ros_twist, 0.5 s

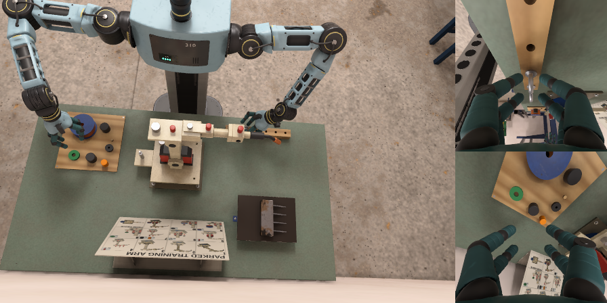R 392 -379 191, 21 15 -97, -57 82 1, 45, tips 19 -31 131, 19 31 131, -19 30 131, -19 -30 131. L 226 288 59, 0 -57 -82, 100 0 0, 24, tips 18 20 131, 19 -20 131, -19 -20 131, -19 20 131. Base. Camera 797 96 1325, -33 9 -94, -5 99 11

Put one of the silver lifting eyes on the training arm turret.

right_twist: {linear: {x: 0.000, y: 0.000, z: 0.000}, angular: {x: 0.00, y: 0.00, z: 0.00}}
right_gripper: {position: 0.045}
right_thumb: {thumb_x: 0.000, thumb_y: 0.000, thumb_z: 0.000}
right_index: {index_x: 0.000, index_y: 0.000, index_z: 0.000}
right_middle: {middle_x: 0.000, middle_y: 0.000, middle_z: 0.000}
right_ring: {ring_x: 0.000, ring_y: 0.000, ring_z: 0.000}
left_twist: {linear: {x: 0.000, y: 0.000, z: -0.007}, angular: {x: 0.00, y: 0.00, z: 0.00}}
left_gripper: {position: 0.008}
left_thumb: {thumb_x: 0.000, thumb_y: -0.011, thumb_z: 0.000}
left_index: {index_x: 0.000, index_y: 0.013, index_z: 0.000}
left_middle: {middle_x: 0.000, middle_y: 0.013, middle_z: 0.000}
left_ring: {ring_x: 0.000, ring_y: -0.013, ring_z: 0.000}
cmd_vel: {linear: {x: 0.000, y: 0.000}, angular: {z: 0.000}}
